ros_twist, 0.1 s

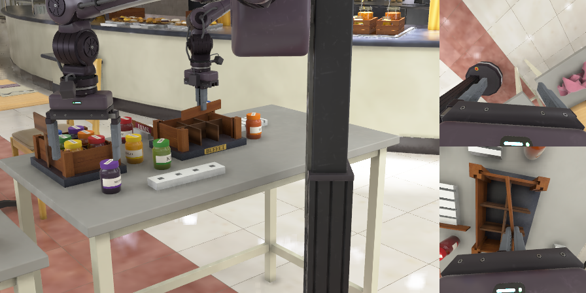R 269 -408 143, 1 0 -100, -84 54 -1, 5. L 401 422 244, 0 0 -100, 100 -2 0, 110. Base. Camera 45 1484 586, 8 -95 -29, -100 -8 -2

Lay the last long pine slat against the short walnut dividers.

right_twist: {linear: {x: -0.092, y: 0.111, z: -0.020}, angular: {x: -0.01, y: 0.01, z: -0.71}}
right_gripper: {position: 0.000}
left_twist: {linear: {x: 0.000, y: 0.000, z: 0.000}, angular: {x: 0.00, y: 0.00, z: 0.00}}
left_gripper: {position: 0.110}
cmd_vel: {linear: {x: 0.000, y: 0.000}, angular: {z: 0.00}}
